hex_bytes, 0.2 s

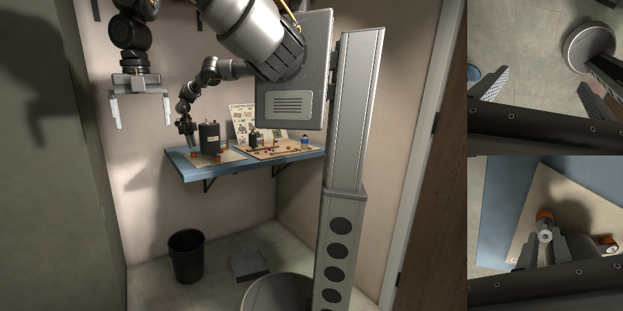R -237 282 1172, 18 98 -8, 42 0 91, 22. L -241 73 581, 0 100 0, 93 0 37, 110. Base. Camera 356, -1 28 96, 100 3 0

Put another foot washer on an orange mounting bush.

8017F98397FE8117FFD26800800800800800800000800800800
